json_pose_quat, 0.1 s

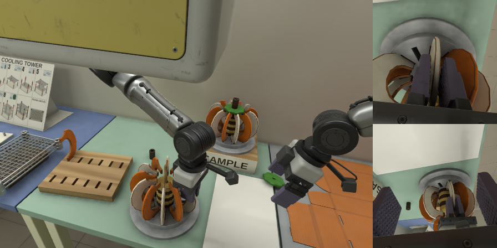R 181 -312 196, 0 34 -94, -100 0 0, 94. L 158 -102 115, 0 -1 -100, -96 27 0, 14. Base. Camera -245 -170 577, 84 19 -52, 25 -97 6
{"right": {"position": [0.181, -0.312, 0.196], "rotation": [0.123, -0.695, 0.698, 0.121], "gripper": 0.094}, "left": {"position": [0.158, -0.102, 0.115], "rotation": [0.001, 0.604, -0.797, 0.002], "gripper": 0.014}, "base": [0.000, 0.000, 0.000]}

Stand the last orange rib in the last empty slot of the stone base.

{"left": {"position": [0.158, -0.102, 0.127]}}
